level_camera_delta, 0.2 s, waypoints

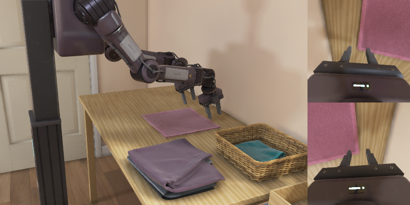R 300 560 1454, 28 95 12, 87 -30 39, 45. L 201 560 1672, 27 96 12, -87 30 -39, 45. Base. Camera 623, 0 33 95, 100 -1 0

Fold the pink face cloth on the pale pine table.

R483490493497500506502 L484491493497500507502
